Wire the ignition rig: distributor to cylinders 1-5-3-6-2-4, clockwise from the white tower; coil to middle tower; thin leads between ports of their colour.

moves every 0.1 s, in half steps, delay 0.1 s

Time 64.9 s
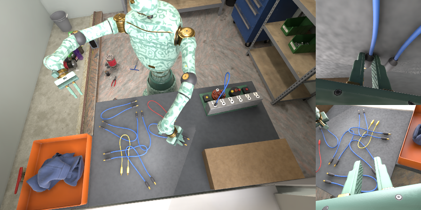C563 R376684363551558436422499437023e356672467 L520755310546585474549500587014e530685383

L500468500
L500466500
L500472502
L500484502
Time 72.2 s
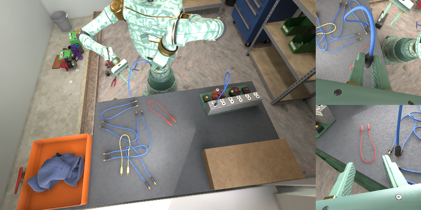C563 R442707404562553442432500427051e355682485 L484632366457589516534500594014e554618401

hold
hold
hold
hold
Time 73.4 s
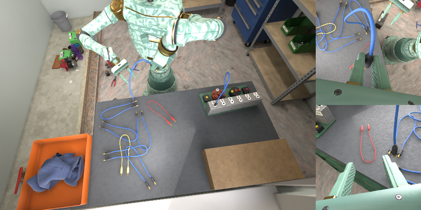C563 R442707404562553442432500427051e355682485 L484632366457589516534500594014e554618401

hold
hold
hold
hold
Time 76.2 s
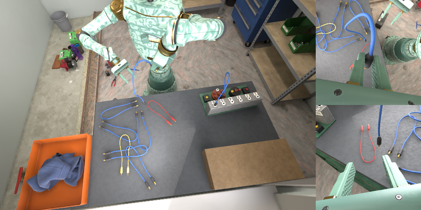C563 R442707404562553442432500427051e355682485 L484632366457589516534500594014e554618401

hold
hold
hold
hold
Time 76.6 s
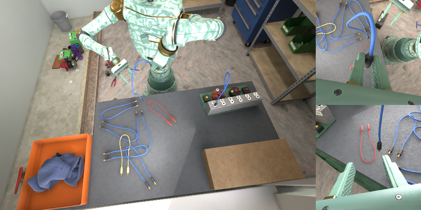C563 R442707404562553442432500427051e355682485 L484632366457589516534500594014e554618401

hold
hold
hold
hold
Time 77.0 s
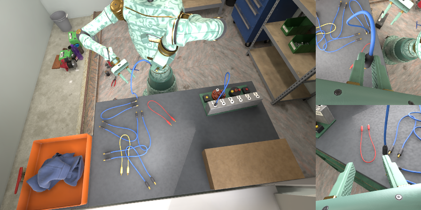C563 R442707404562553442432500427051e355682485 L484632366457589516534500594014e554618401

hold
hold
hold
hold
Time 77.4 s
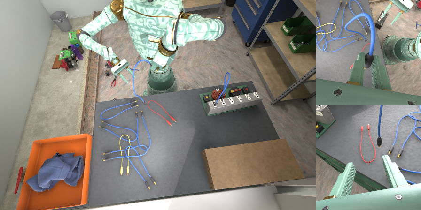C563 R442707404562553442432500427051e355682485 L484632366457589516534500594014e554618401

hold
hold
hold
hold
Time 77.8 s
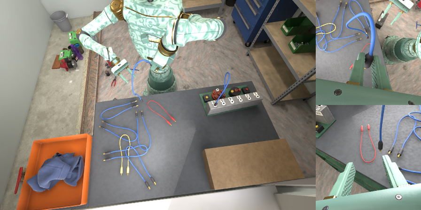C563 R442707404562553442432500427051e355682485 L484632366457589516534500594014e554618401

hold
hold
hold
hold
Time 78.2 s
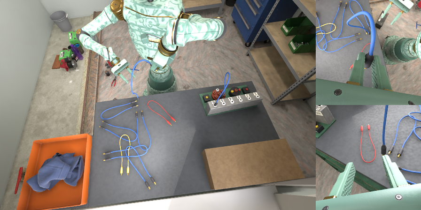C563 R442707404562553442432500427051e355682485 L484632366457589516534500594014e554618401

hold
hold
hold
hold
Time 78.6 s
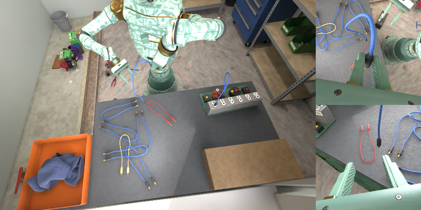C563 R442707404562553442432500427051e355682485 L484632366457589516534500594014e554618401

hold
hold
hold
hold
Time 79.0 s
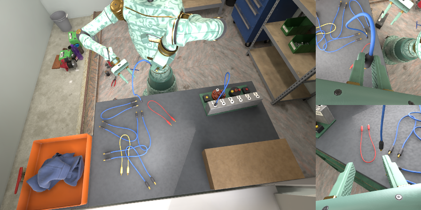C563 R442707404562553442432500427051e355682485 L484632366457589516534500594014e554618401

hold
hold
hold
hold
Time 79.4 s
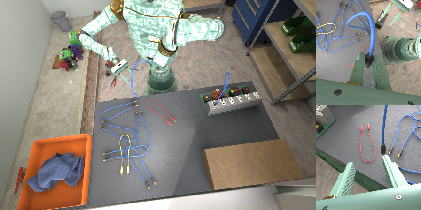C563 R442707404562553442432500427051e355682485 L484632366457589516534500594014e554618401

hold
hold
hold
hold
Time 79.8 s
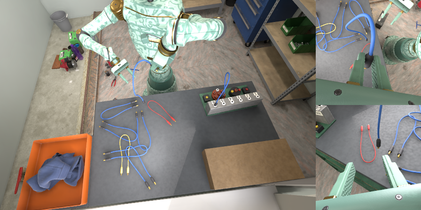C563 R442707404562553442432500427051e355682485 L484632366457589516534500594014e554618401

hold
hold
hold
hold
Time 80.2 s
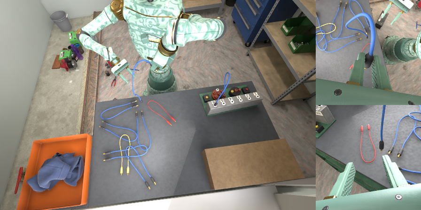C563 R442707404562553442432500427051e355682485 L484632366457589516534500594014e554618401

hold
hold
hold
hold
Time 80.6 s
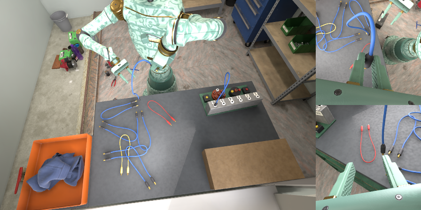C563 R442707404562553442432500427051e355682485 L484632366457589516534500594014e554618401

hold
hold
hold
hold
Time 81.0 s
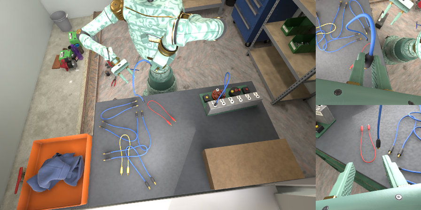C563 R442707404562553442432500427051e355682485 L484632366457589516534500594014e554618401

hold
hold
hold
hold
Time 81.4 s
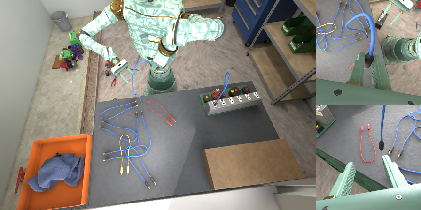C563 R442707404562553442432500427051e355682485 L484632366457589516534500594014e554618401

hold
hold
hold
hold
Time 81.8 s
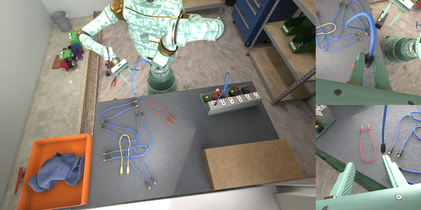C563 R442707404562553442432500427051e355682485 L484632366457589516534500594014e554618401

hold
hold
hold
hold
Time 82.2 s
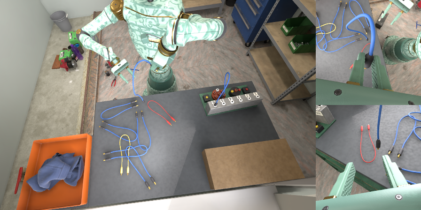C563 R442707404562553442432500427051e355682485 L484632366457589516534500594014e554618401

hold
hold
hold
hold
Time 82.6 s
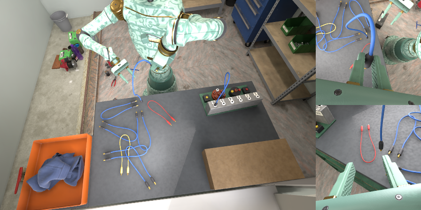C563 R442707404562553442432500427051e355682485 L484632366457589516534500594014e554618401

hold
hold
hold
hold
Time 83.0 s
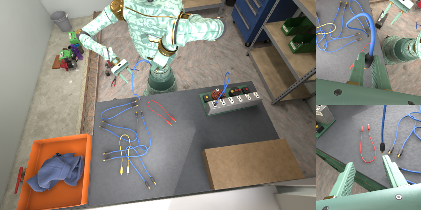C563 R442707404562553442432500427051e355682485 L484632366457589516534500594014e554618401

hold
hold
hold
hold
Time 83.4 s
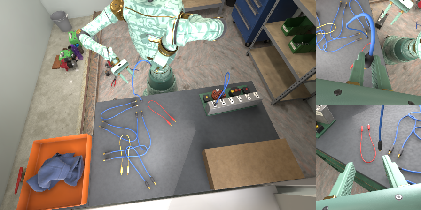C563 R442707404562553442432500427051e355682485 L484632366457589516534500594014e554618401

hold
hold
hold
hold
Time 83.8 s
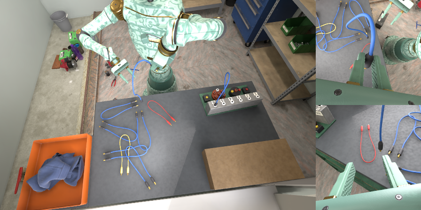C563 R442707404562553442432500427051e355682485 L484632366457589516534500594014e554618401

hold
R504510489502500500492
R511520471504500503500
R516530456503500505500e524502453
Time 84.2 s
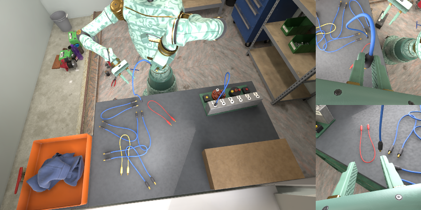C563 R443709402562554443432500427043e356682484 L484632366457589516534500594014e554618401

R519538447505500507500e530504446 Le501508496
R524548441507500507500
R527552440507500507500
R525546450
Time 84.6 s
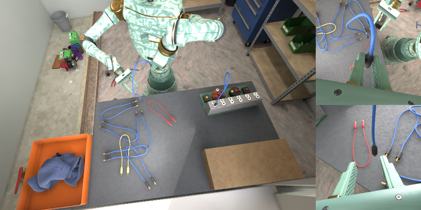C563 R448718389559559445432500427043e362684473 L484632366457589516534500594014e554619401

R523538461501500504500
R519530475
R513520484
R507510493
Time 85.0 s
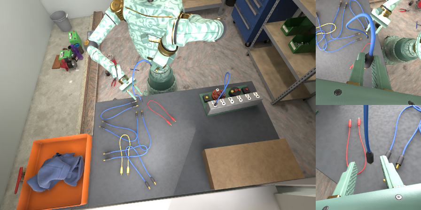C563 R453726381558562446432500427043e371687464 L484632366457589516534500594014e554619401

hold
hold
hold
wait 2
R505506493498500498497
